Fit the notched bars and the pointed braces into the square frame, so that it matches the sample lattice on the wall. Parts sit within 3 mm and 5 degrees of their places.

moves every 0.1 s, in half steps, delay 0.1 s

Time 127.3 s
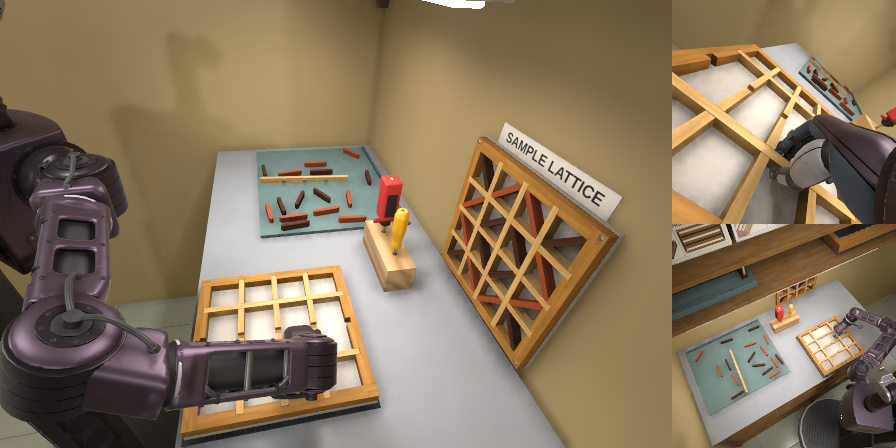C537 R492646336495600503482496598008t512529605i521549606m506550605r491536547l482535543e444575296

Rt500497500i500504500m500504500
Rt500494499i500507499m500506499r500500501l500500501
Rm500504500r500499503l500500502
Rt501494500i499502500m500501500r500497504l500499502
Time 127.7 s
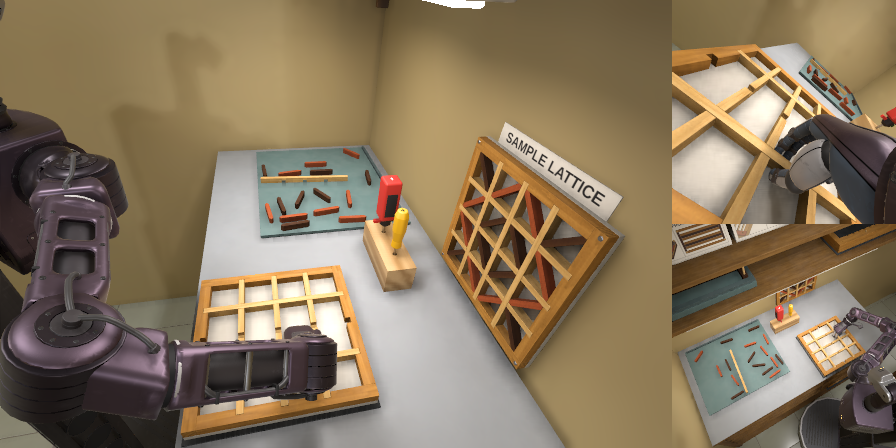C537 R492646336495600503482497598017t512526604i521555606m506555605r491536547l482535543e444575296

R500500504i499500500r500499505l501498504
Rl500499503
Ri500499500r500500502l500500503
Rr500500502l500500502
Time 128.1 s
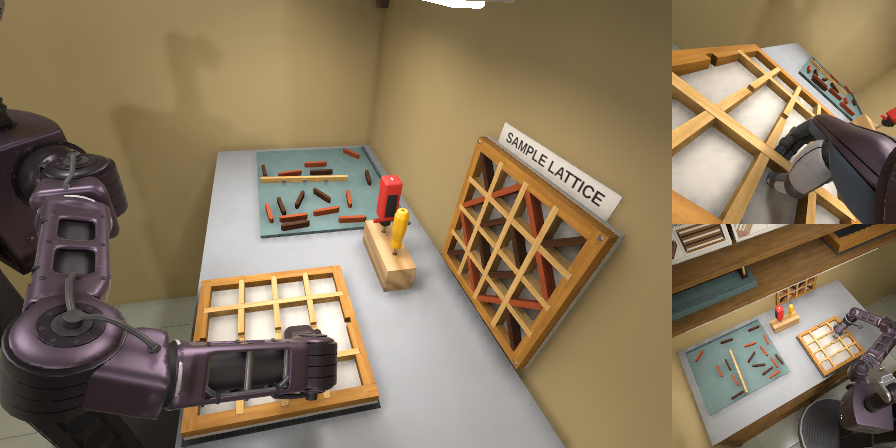C537 R492646336495600503482496598021t513522604i520556606m506555605r492534552l482533547e444575296

R498498502
R498494502r500500502l500500501
R500484502t499500501
R500470506t500502500l501500501
R498454516t500502500e498472500
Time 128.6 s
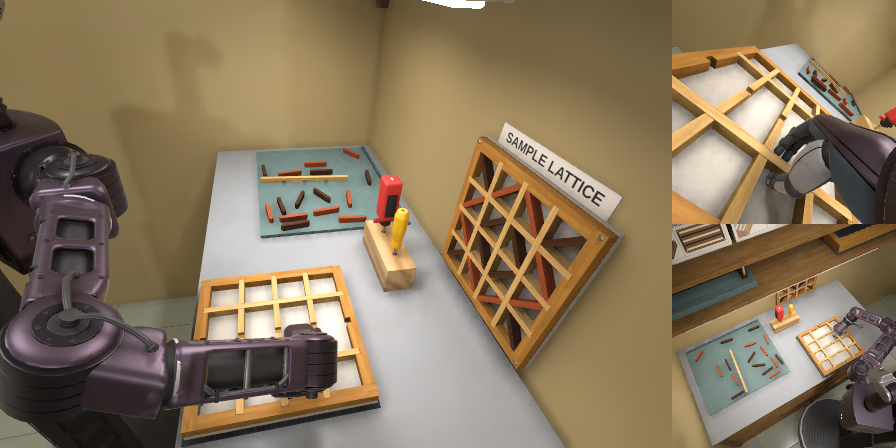C537 R492644336495600503482496598021t513521605i520555606m506555605r492534555l482533549e444574295

R496446534
R492450568
R490462596498502498500
R491474614
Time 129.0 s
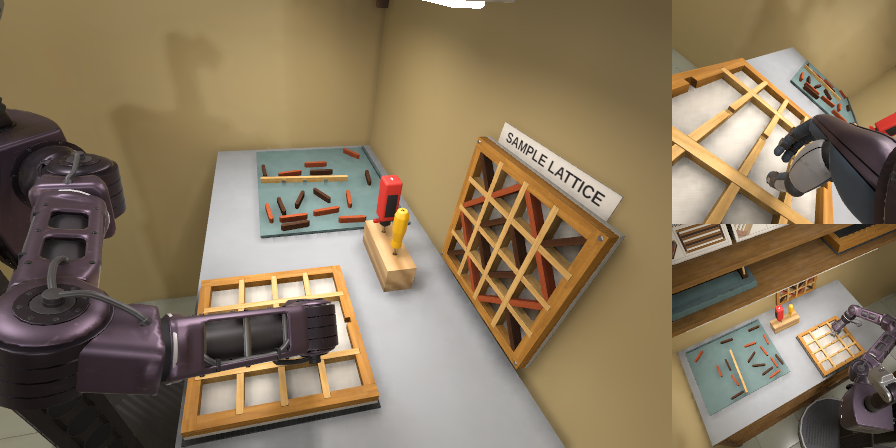C537 R491635345495600502482497598019t513523605i520555606m506555605r492534555l482533550e444569296

R491484618
R489490618
R489494616
R489496616500502498500
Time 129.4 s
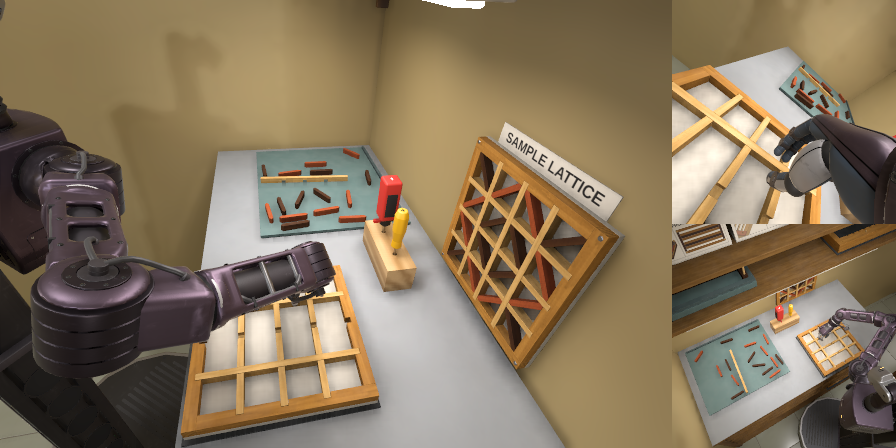C537 R489632367496600501483498599019t513523605i520555606m506555605r492534555l482533550e452565301

R489498618
R489500616
R491500616
R491500616
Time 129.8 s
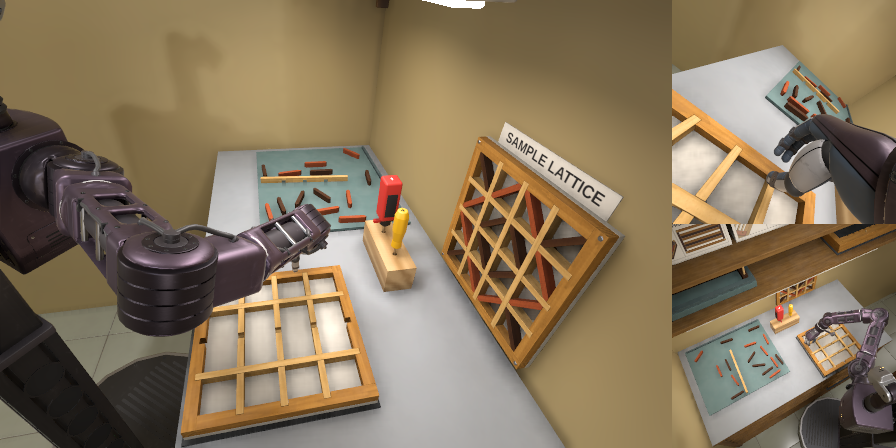C537 R488632390496600501484499599019t513523605i520555606m506555605r492534555l482533550e465565311

R489498618500502498500
R489500616
R489500614
R489500614
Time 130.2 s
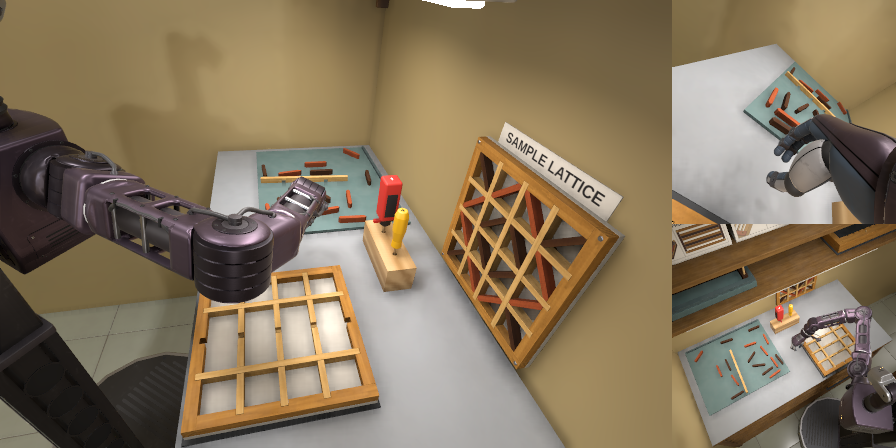C537 R486632413497600501484499599019t513523605i520555606m506555605r492534555l482533550e477570326

R489498616500502498500
R489498616
R489498616
R489498616
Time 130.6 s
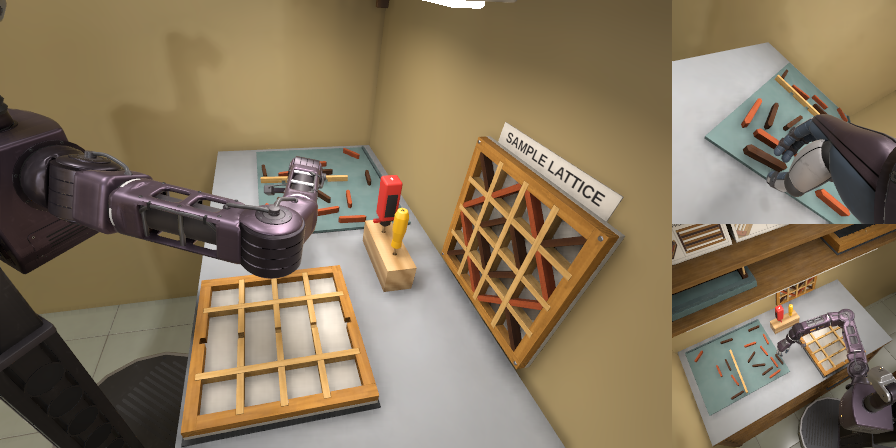C537 R484632435497600500485499599019t513523605i520555606m506555605r492534555l482533550e484579345

R489500614500502496500
R489500614e501522608
R489500614e495512612
R491498614
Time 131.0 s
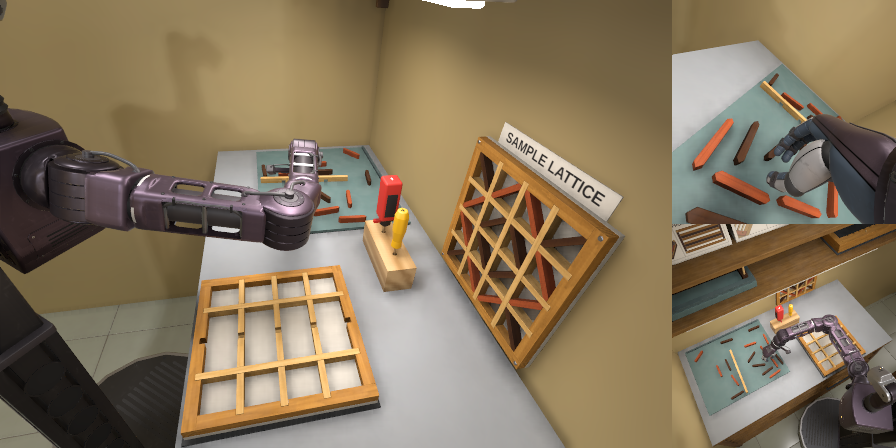C537 R482632458498600500486500599019t513523605i520555606m506555605r492534555l482533550e487586367

R491500614
R491502614500502496500
R489502612
R489504608
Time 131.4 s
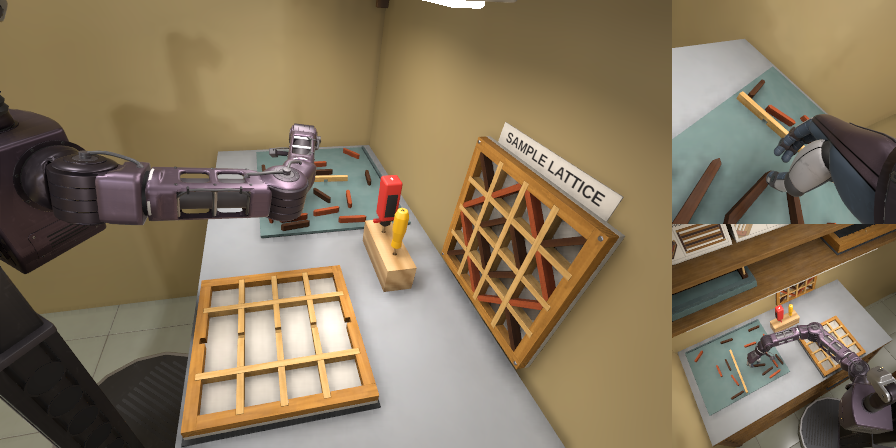C537 R480632481499600499487501599019t513523605i520555606m506555605r492534555l482533550e482588389

R491506600
R492510586
R496512566
R498512542
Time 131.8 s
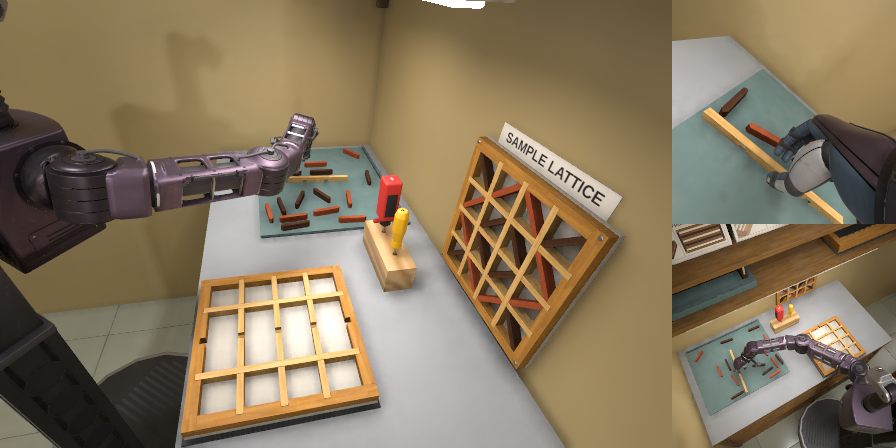C537 R478634500499600499487501599019t513523605i520555606m506555605r492534555l482533550e471589411

R500512522
hold
R500502500500502498500
hold
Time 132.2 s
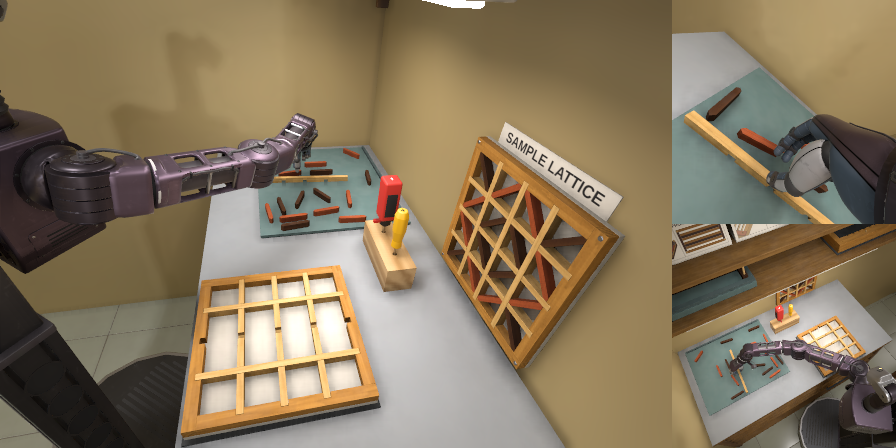C537 R478636504499600499487500599019t513523605i520555606m506555605r492534555l482533550e464589419

hold
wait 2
R498498498
R496498494
hold
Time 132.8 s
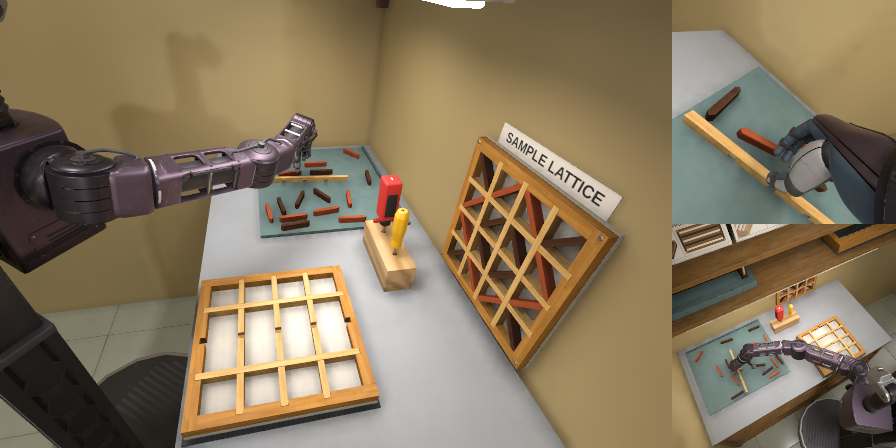C537 R478636504500600499488501599019t513523605i520555606m506555605r492534555l482533550e464589418

R498498496
hold
hold
hold
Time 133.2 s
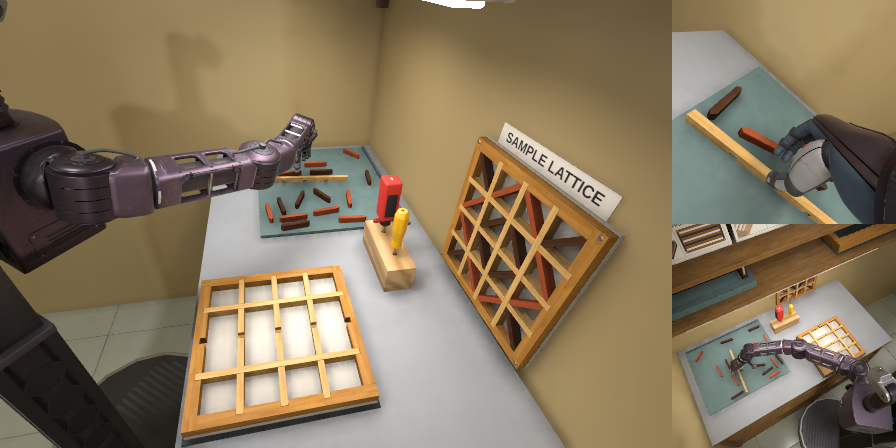C537 R478636504500600499488501599019t513523605i520555606m506555605r492534555l482533550e465589418

R496510498
R496522498502498500500
R496532498
R498534500
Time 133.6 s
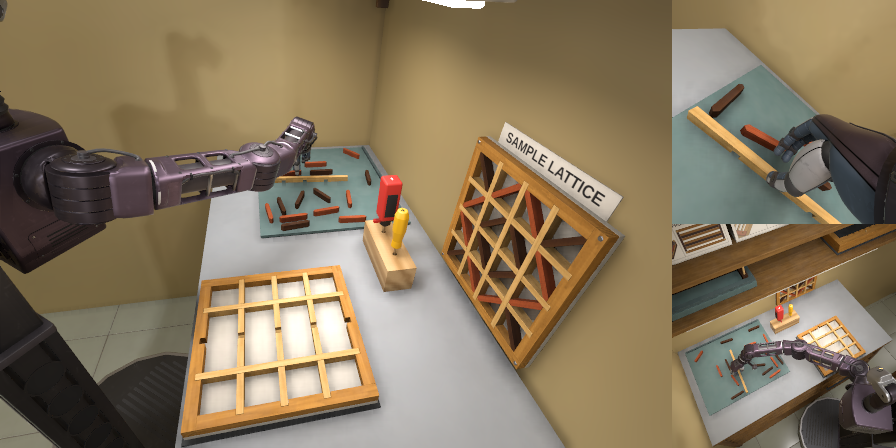C537 R478639504500600500487500599019t513523605i520555606m506555605r492534555l482533550e465590417

R498532500
R498526500
R496518498
R496512498
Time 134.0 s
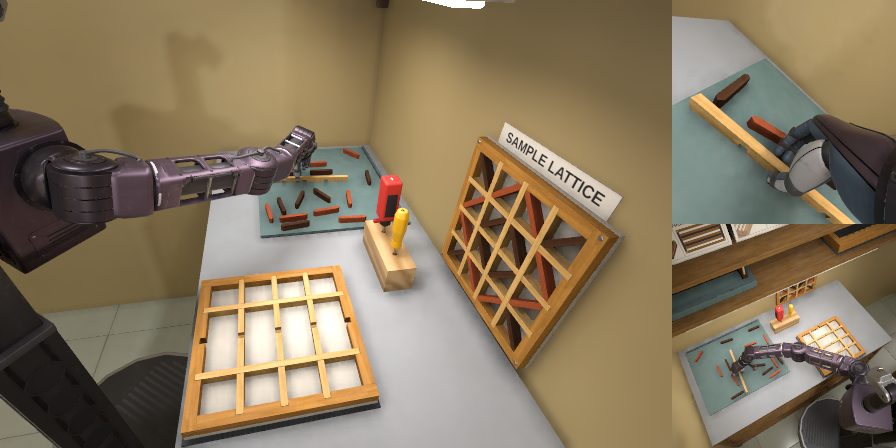C537 R478645504500600500487500599019t513523605i520555606m506555605r492534555l482533550e463593418

hold
hold
hold
Rt500505500i500494500m500495500
hold
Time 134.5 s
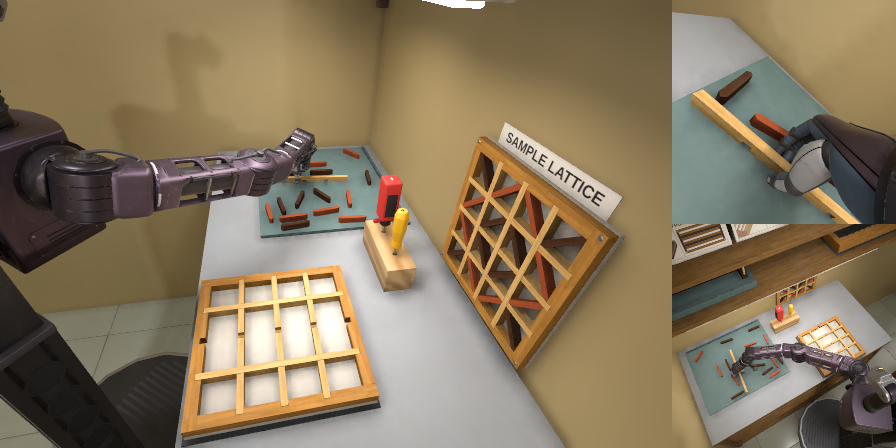C537 R478646504500600500487500599019t513523605i520555606m506555605r492534555l482533550e463594419

Rt500505500i500493500m499495500
Rt500505500i500493499m499495500
Rt499500500i500498499m500495500
Rt500504499i499496499m500499499
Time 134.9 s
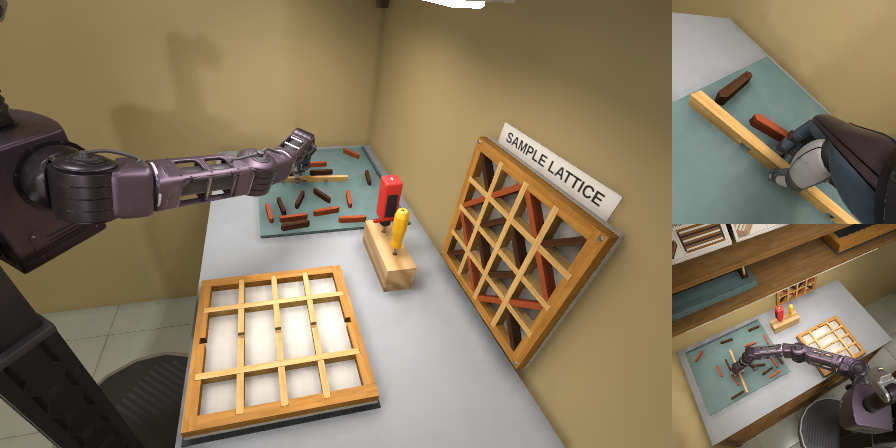C537 R478646504500600500487500599009t513527605i521548606m505549606r492534555l482533550e463594419

Rt501510497i499495498m500498498r500500499l500500499
Rt501515495i498493498m500496497r500500497l500500498
Rt501515495m500495497
Ri498492497m499494497l501500498
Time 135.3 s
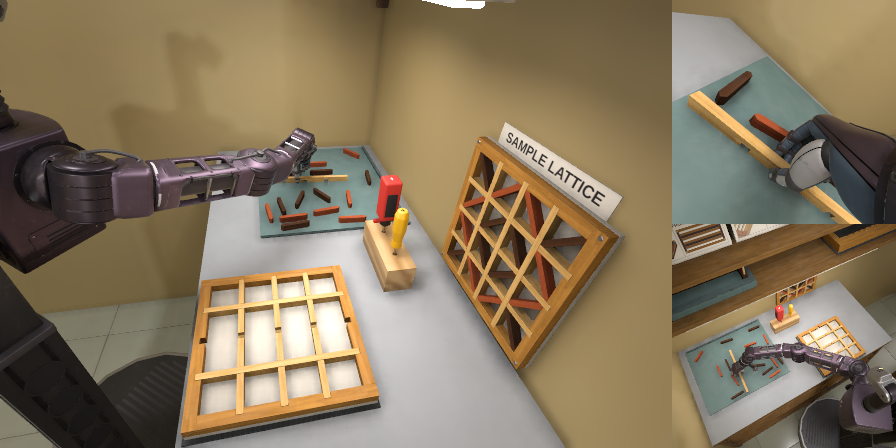C537 R478646504500600500487500599008t513528605i520548606m505549605r492534554l482533549e463594419

Ri499491497r500500498l501500498
Rr500500498
R498492498
R498478498m500494498r500500498l500500498
R498460496
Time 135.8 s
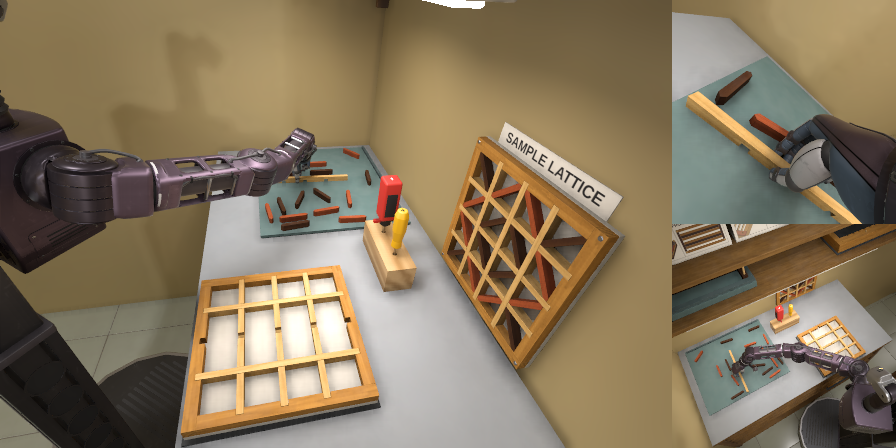C537 R478646504500600500487500599007t512528605i521547606m505549605r492534551l483533546e463594418

R498442490
R498434468502500500500t503514496r500501498l500501499e550470450
R498436434504500500500
R496450404504498500500
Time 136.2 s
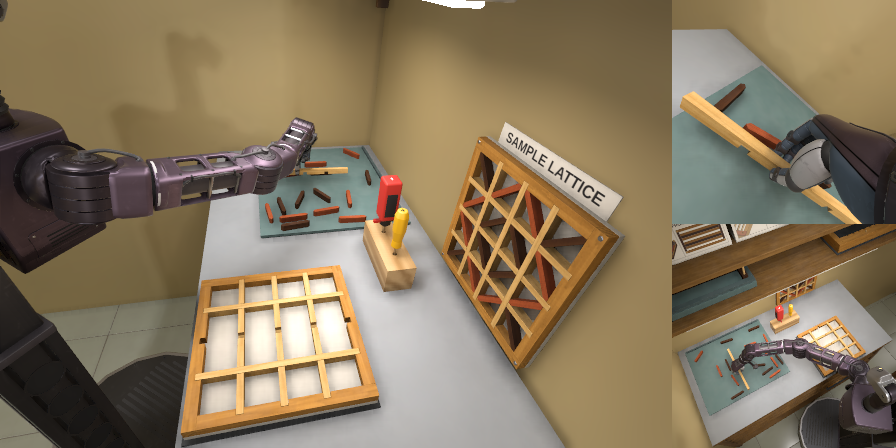C537 R478636502500600501487499599007t512528605i521547606m505549606r492534549l482534544e468590414

R495462388504498502500
R495476386504498502500m500494497r500501499l500501499
R495486384504498502500
R495492384504498502500
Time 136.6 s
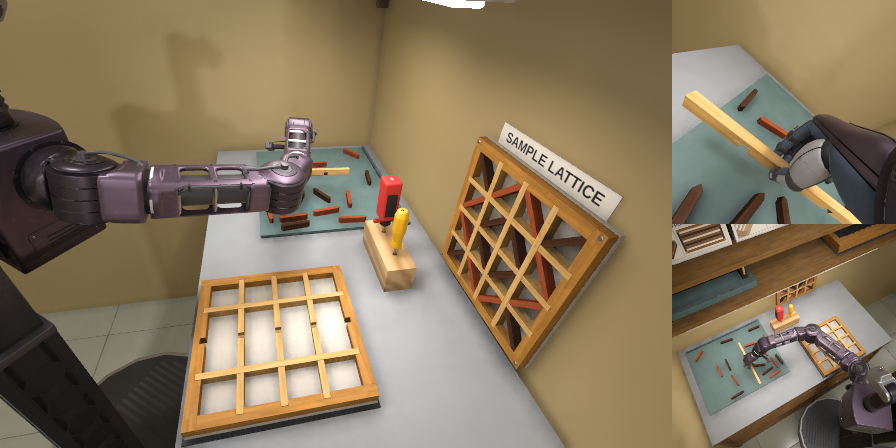C537 R478628482500600504486496599007t513528605i521547606m505549606r492535548l482534544e482587391

R495494382504498502500
R495496382504498502500
R495498384504498502500
R497498384504496502500
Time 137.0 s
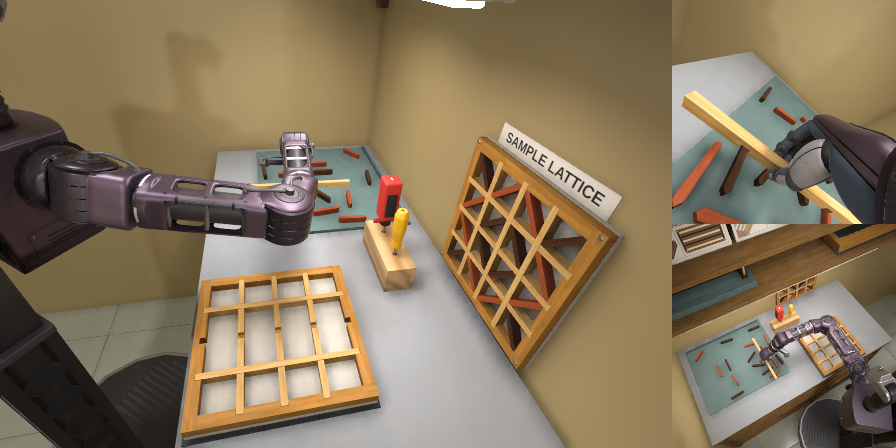C537 R478627459500600508485492599007t513528605i521547606m506549605r492535547l482535543e487586367

R497500384504496502500
R497500382504498502500
R495500384504498502500
R495500384504498502500
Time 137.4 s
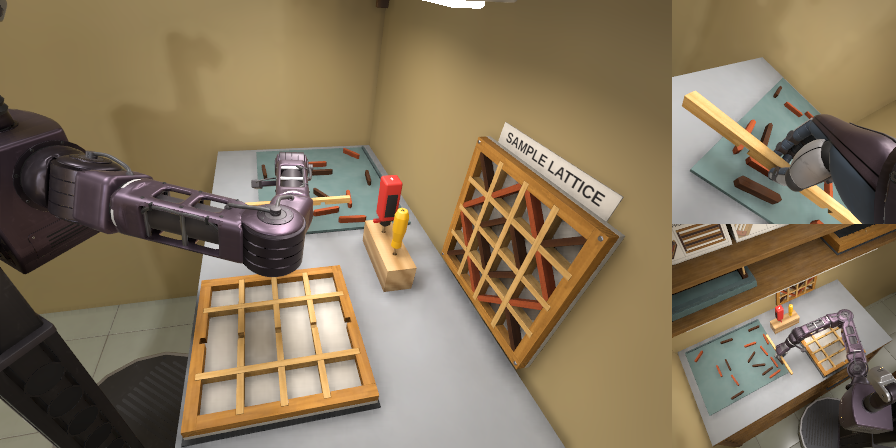C537 R477627436499599511484489598007t513528605i521547606m506549605r492535547l482535543e484579343

R497500384504498502500e447446394
R499500384504498502500e437452398
R497500384506498502500e430462404
R499500384e424474410
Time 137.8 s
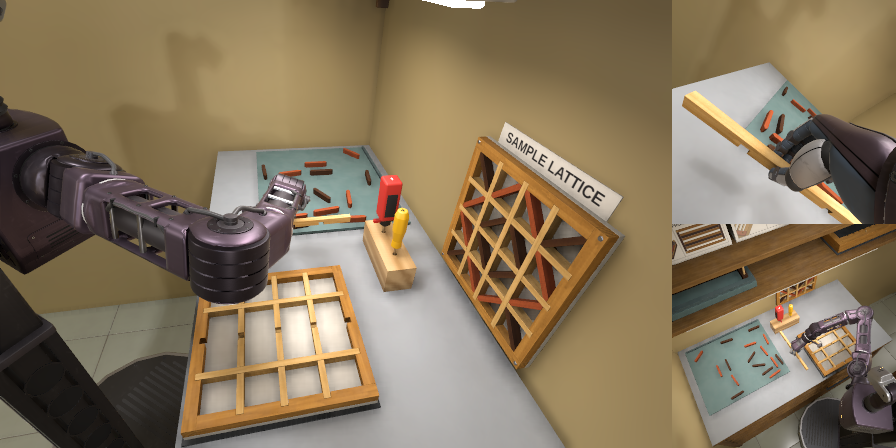C537 R477627413498599515483485597007t513528605i521547606m506549605r492535547l482535543e474568322

R499500386504498502500
R499500386504498502500t503514495r499501499
R497500386506498502500
R497502386
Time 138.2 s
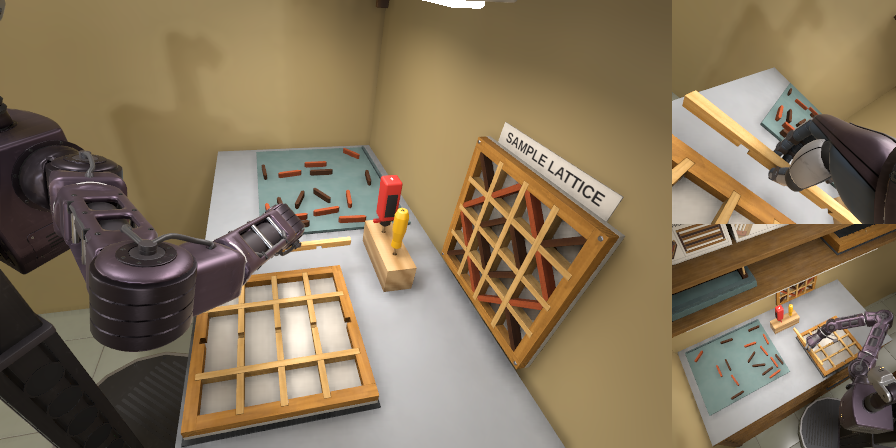C537 R477627391497598518482482597007t513528605i521547606m506549605r492536547l482535543e458565305

R497502386504498500500
R499502388504498500500
R501504390504498502500
R502506402504498502500
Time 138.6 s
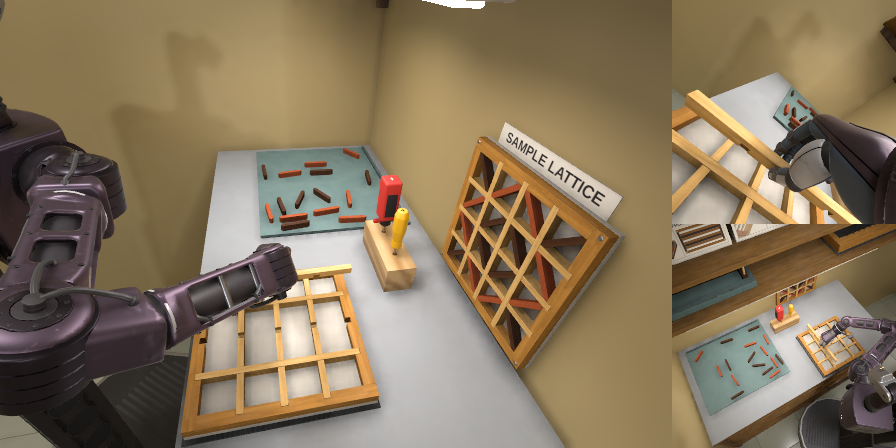C537 R476627368496598522481478596007t513528605i521547606m506549605r491536547l482535543e439570294

R500508418
R500512444502498500500
R500518472
R500518494
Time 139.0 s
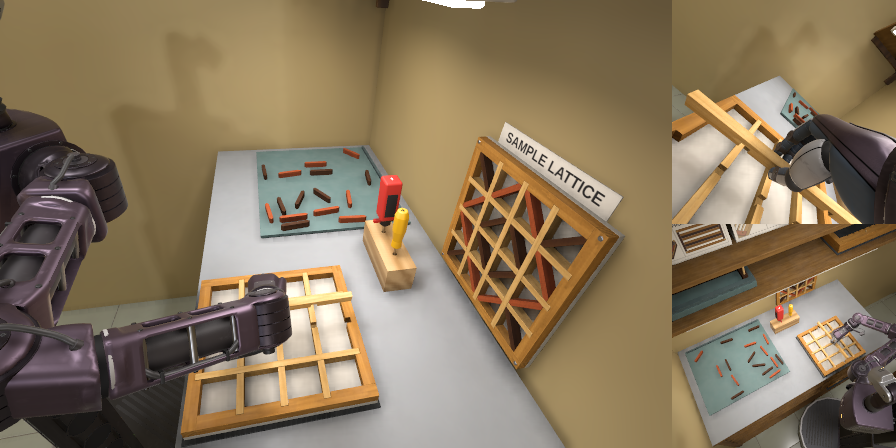C537 R476629351495597524480475595007t513528605i521547606m506549605r491536547l482535543e430573290

hold
R500502502498500500500
hold
hold
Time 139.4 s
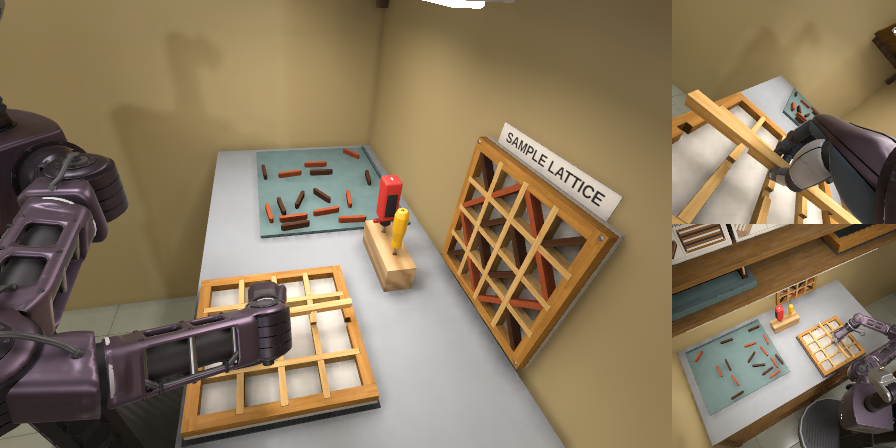C537 R476631350495597524480475595007t513528605i521547606m506549605r491536547l482535543e430574290

hold
hold
R500500504
R502500506
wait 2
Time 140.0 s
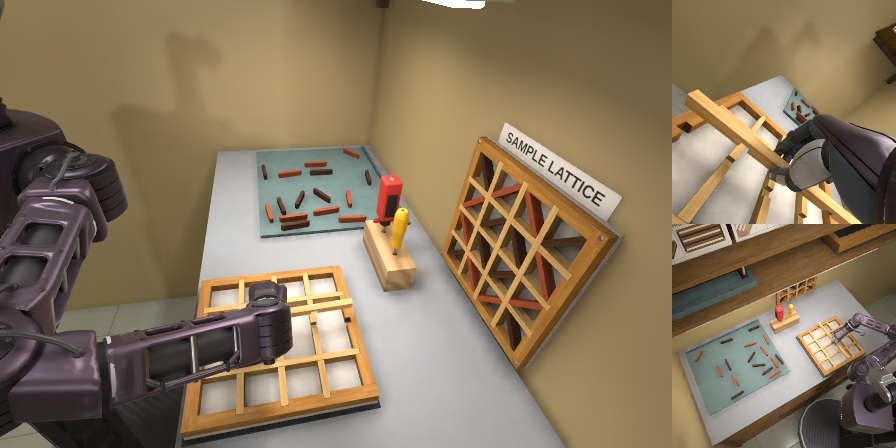C537 R476631351495597524480475595007t513528605i521547606m506549605r491536547l482535543e430574290

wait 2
R498502504
R498508504502502500500
R498512504
R498512502502504498500
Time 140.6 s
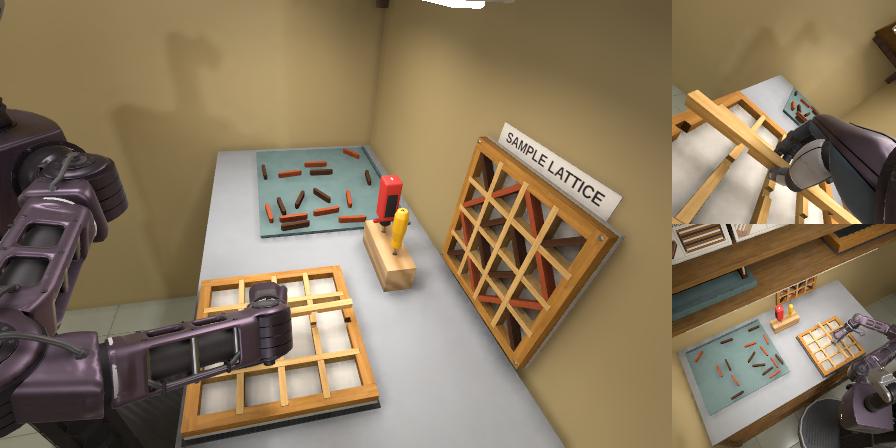C537 R476632351495597525481475595007t513528605i521547606m506549605r491536547l482535543e430575290

R498512502502504498500
R496512502
R498512504504502500500
R498510504
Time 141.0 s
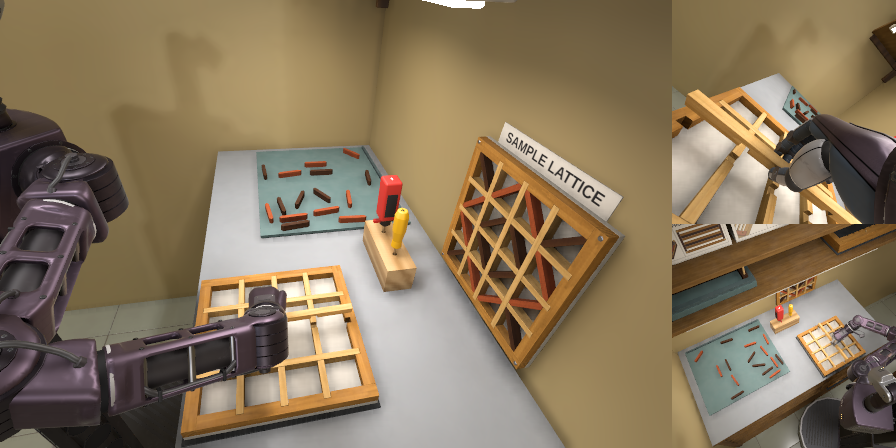C537 R476635351496596526482474595007t513528605i521547606m506549605r491536547l482535543e429577290

R498510504502504500500
R498510502
R498512502502502500500
R500512502
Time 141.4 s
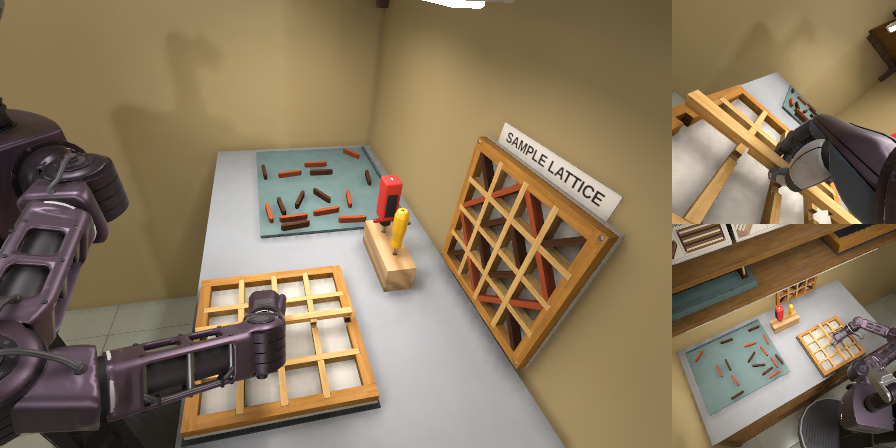C537 R476637351497596528484472595007t513528605i521547606m506549605r491536547l482535543e428579290

R500512502
R500512502
R498512502
R498512504
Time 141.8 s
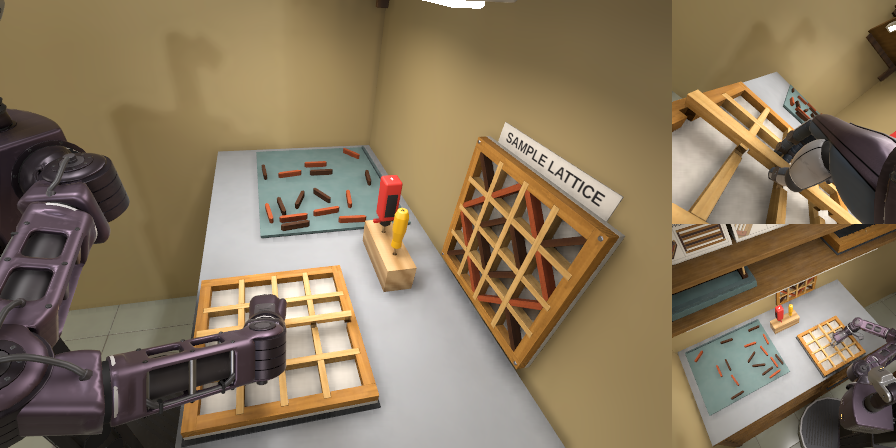C537 R476640351497596529485471594007t513528605i521547606m506549605r491536547l482535543e429581290

R500510504
R500508502
R502504502
R502502500e504494500
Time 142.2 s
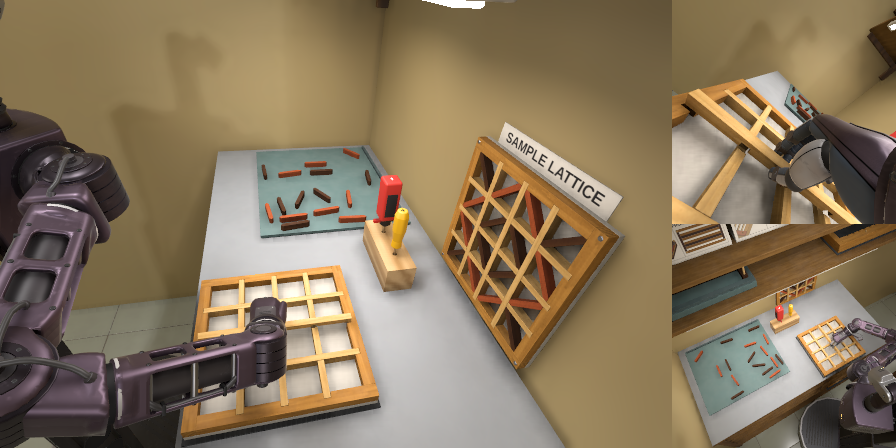C537 R476642351497596529485471594007t513528605i521548606m506549605r491536547l482535543e429582290

R502500498
R498500498492500498500
R498500504484500496500
R498502506480500496500
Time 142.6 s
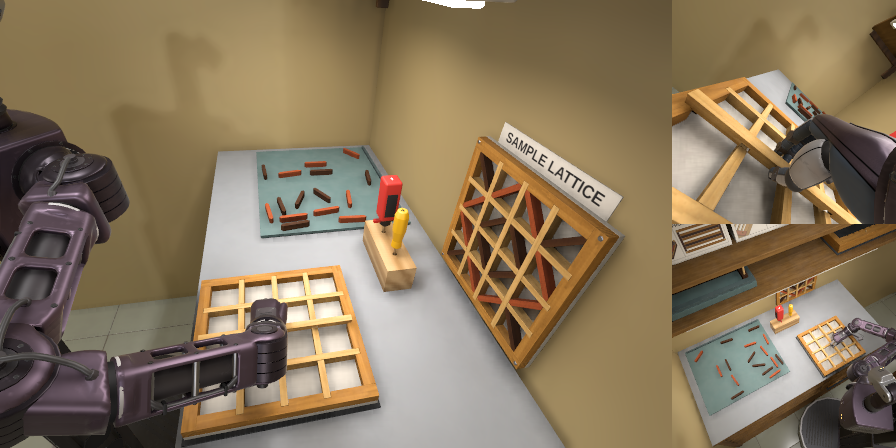C537 R476642350497597526484474595007t513528605i521548606m506549605r491536547l482535543e430581290

R498502506478500496500
R496504508476500494500
R496506508476500494500
R498508508482500496500
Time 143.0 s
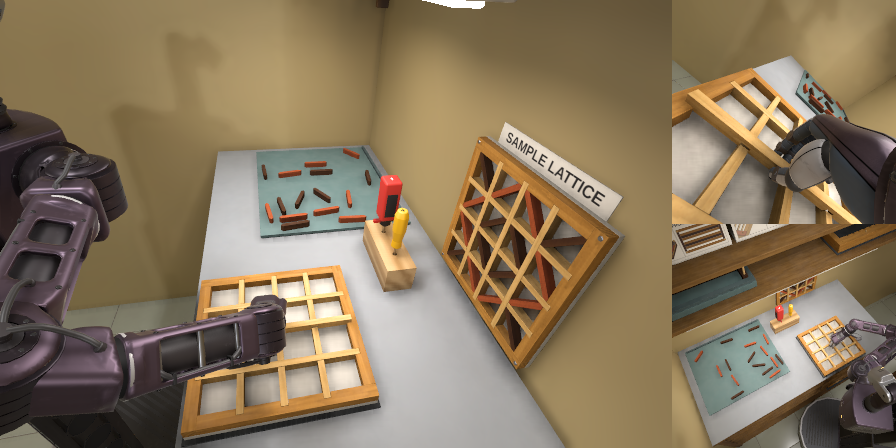C537 R476643351501599511484490598007t513528605i521548606m506549605r491536547l482535543e433573291

R498510506
R498510504
R498510502
R498508502
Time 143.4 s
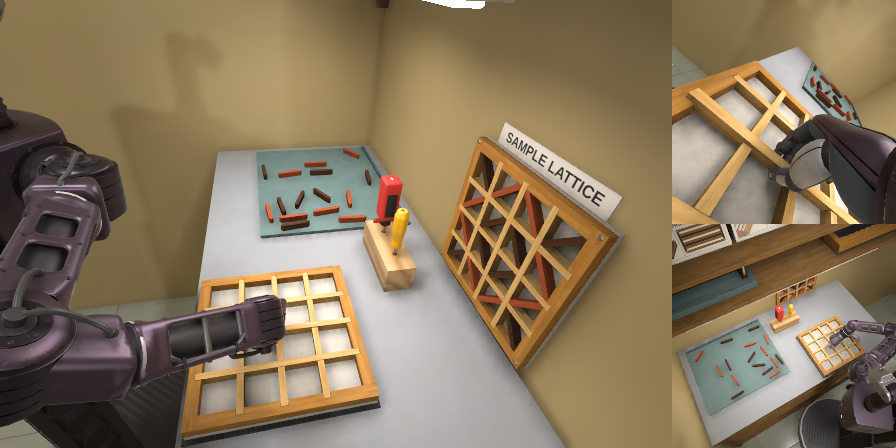C537 R476645351502600505484495599007t513528605i521548606m506549605r491536547l482535543e436570292

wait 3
Rt502509497i498494498m500496498
Rt501502500i500499500m500499500
Rt500499500i500502500m500502500
Rt500497500i500504500m500504500
Rt500495499i500508499m500506499r500500501l500500501
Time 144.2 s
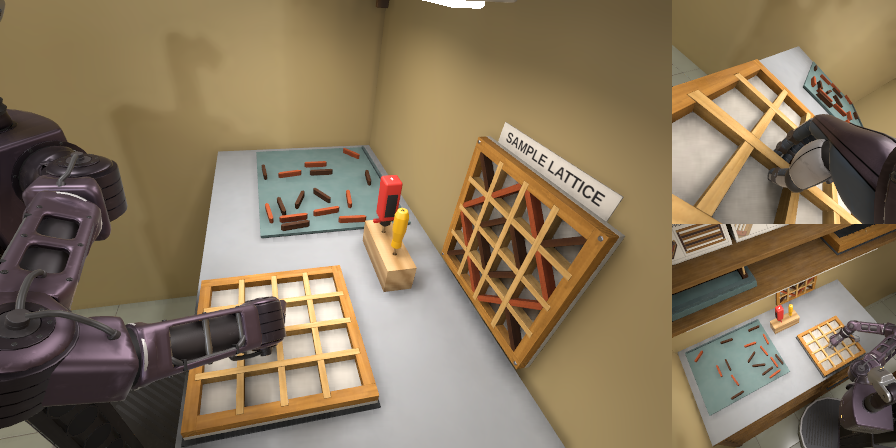C537 R476646351502600505484495599011t513526605i521549606m506550606r491536547l482535543e436571292

Rt500495500m500505500r500499503l500498502
Rt500498500i499504500l500499502
Ri499501500r500499505l501499504
Rt500501500i499499500l501499504
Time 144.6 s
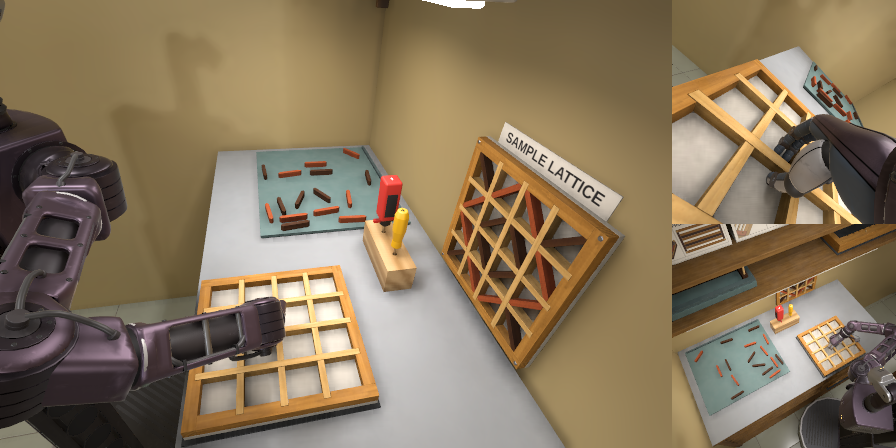C537 R476646351502600505484495599021t513522605i520556606m506556605r491535550l482534545e436571292

Rr500500503l500500503
Rr500500502l500500501
Rl500500501
R500494502r500500501
R500484502
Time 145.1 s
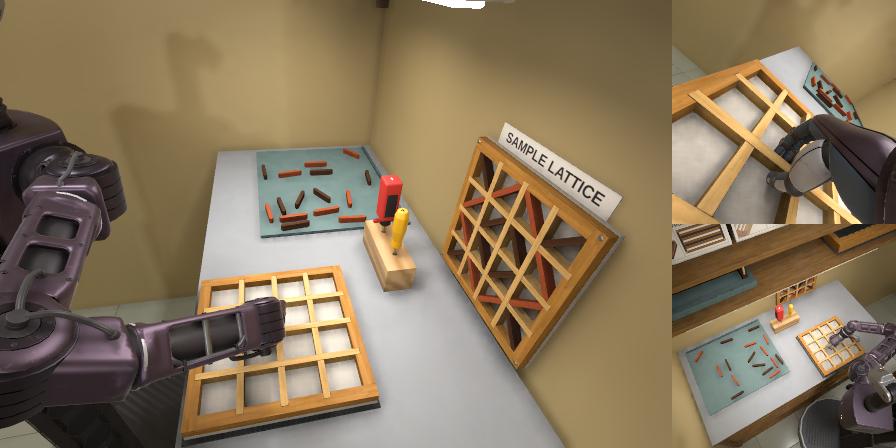C537 R476646351502600505484495599020t513523605i520555606m506556605r491535554l482533549e436571292

R498470506r500499501l501500501
R498456516
R500448534
R502452566498498500500
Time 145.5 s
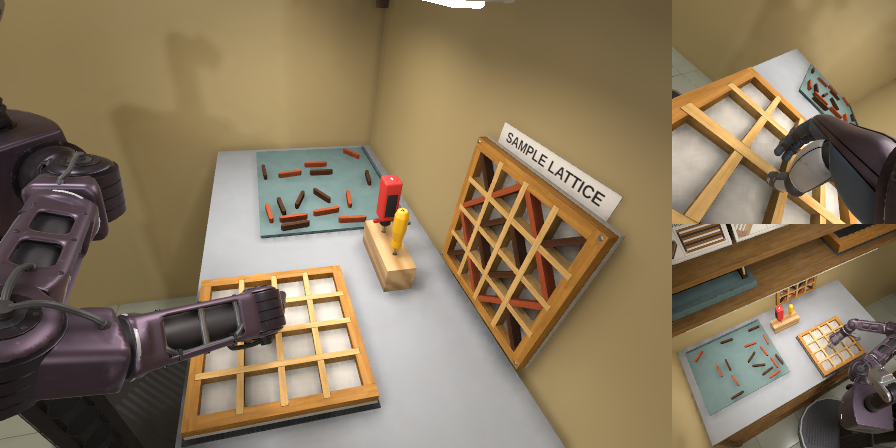C537 R476639353502600505483496599020t513523605i520555606m506556605r491534555l482533550e435568292

R504464594498496500500
R505476612498494502500
R505484616
R505490614500496500500
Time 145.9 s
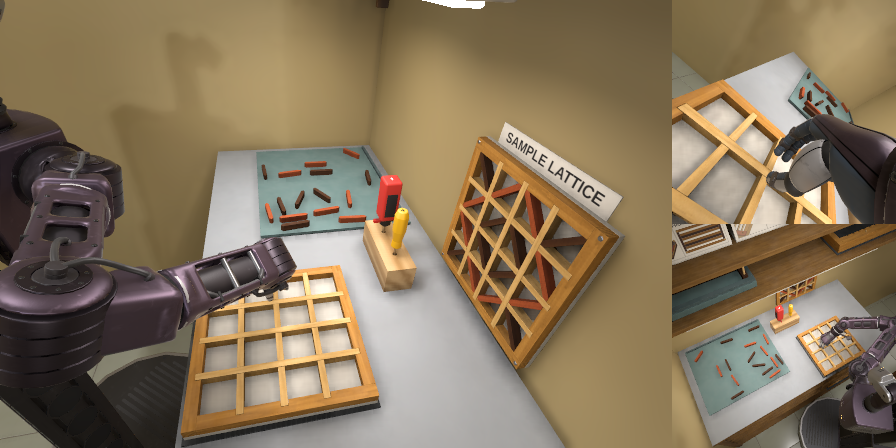C537 R477633371501600503481497598020t513523605i520555605m506556605r491534555l482533550e446563297

R503494612500496500500
R503496614500496500500
R503498616500496500500
R505498616500496500500
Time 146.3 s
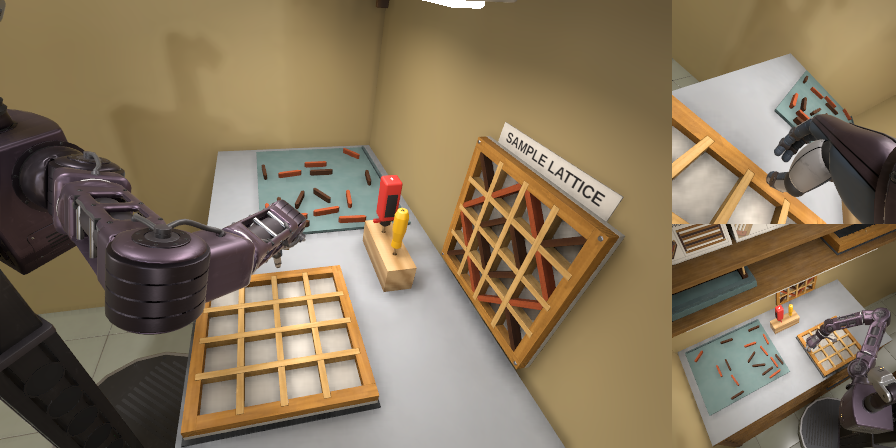C537 R478632393500600503478497598020t513523605i520555605m506556605r491534555l482533550e463563310

R505500612498496500500
R505500614
R503500614500496498500
R503502614500496498500
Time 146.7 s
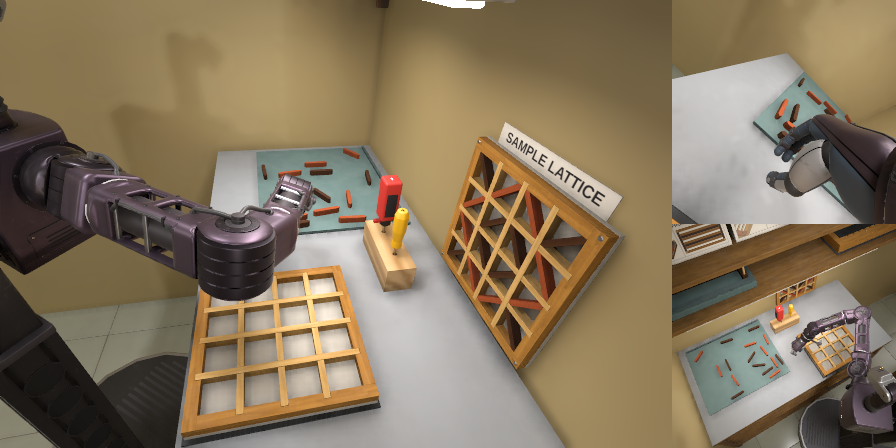C537 R479632415500600501476499597020t513523605i520555605m506556605r491534555l482533550e477571327

R503504612498496498500
R505506606498496500500
R503506600
R502510584
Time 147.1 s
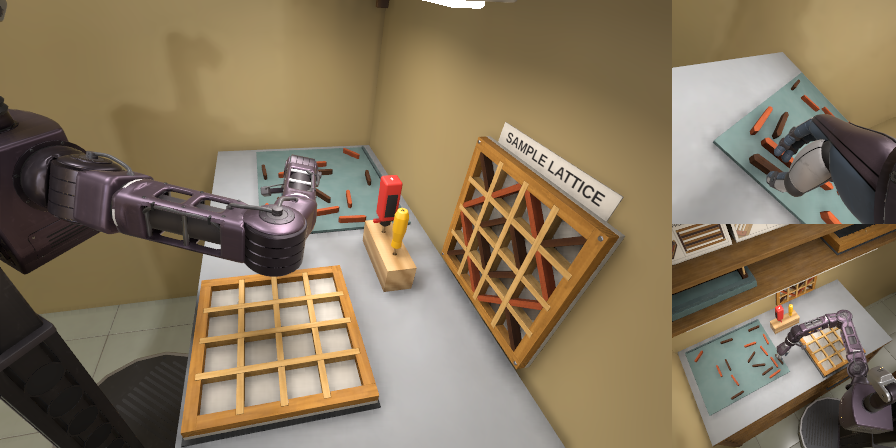C537 R480633437499600500473500596020t513523605i520555606m506556605r491534555l482533550e485581347

R500512564500498498500e506514566
R500512540e502508540
R500510522
R498508508
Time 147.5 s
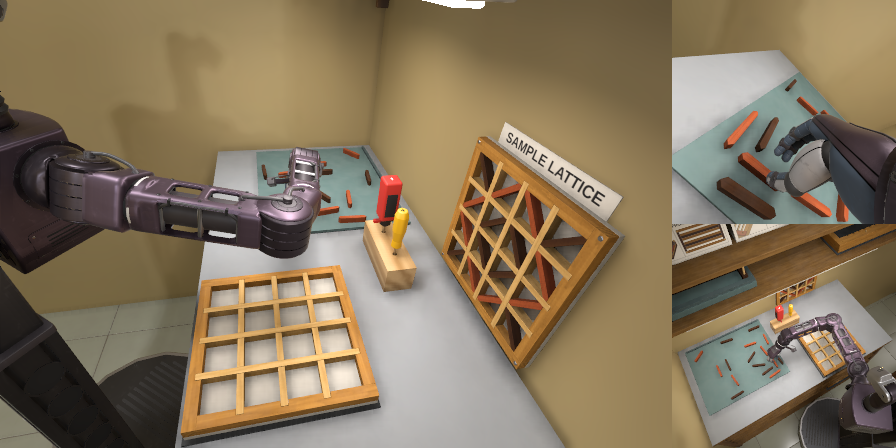C537 R481635448500600500472500596020t513523605i520555606m506556605r491534555l482533550e487585361

hold
hold
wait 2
R498498498
R498498496
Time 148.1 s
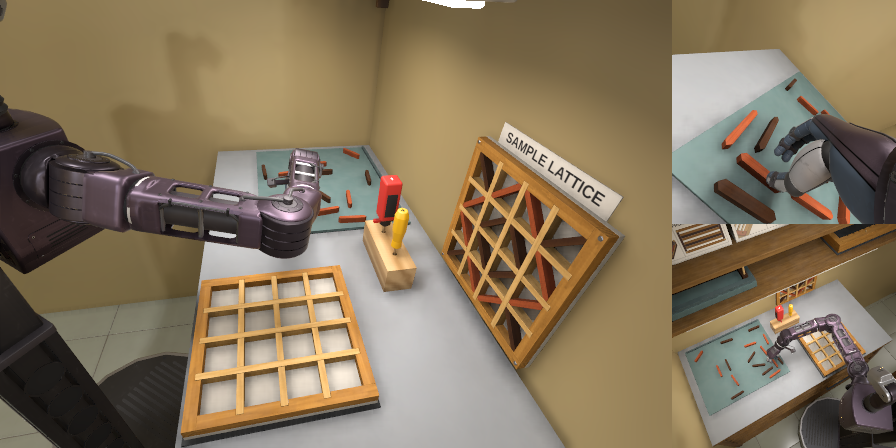C537 R481636449500600500472500596020t513523605i520555605m506556605r491534555l482533550e486586362

hold
hold
hold
R498512500
R498524500
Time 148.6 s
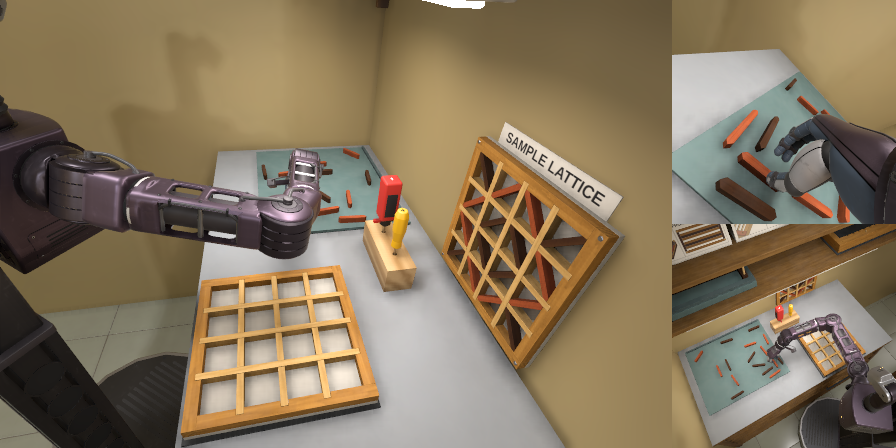C537 R481636449500600500472500596020t513523605i520555606m506556605r491534555l482533550e486586361

R498534500
R498536500
R498532500
R496526500
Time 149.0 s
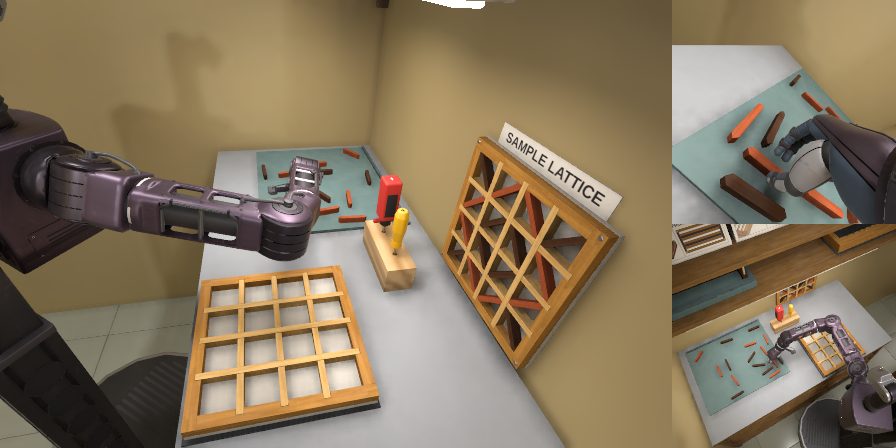C537 R481642449500600500472500596020t513523605i520555606m506556605r491534555l482533550e486588362

R496520500
R498514500
hold
hold
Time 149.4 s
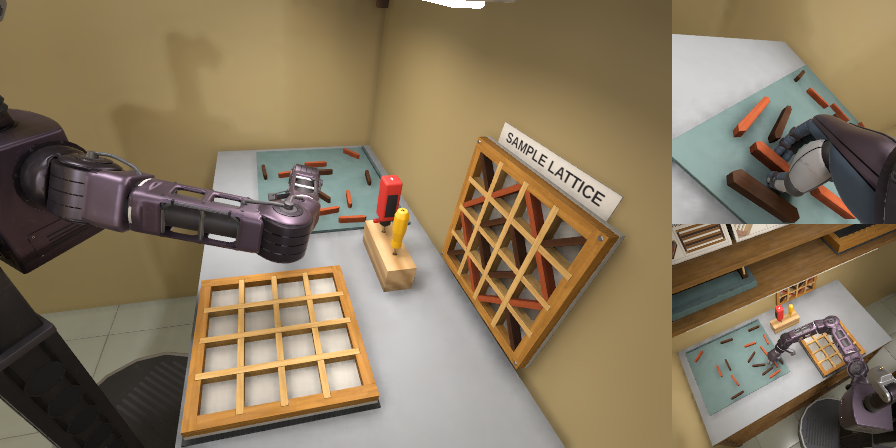C537 R481646449500600500472500596020t513523605i520555606m506556605r491534555l482533550e486590362

hold
Rt500505500i500494500m500495500
hold
Rt500505500i500494500m500494500
Rt500505500i500494500m499494500
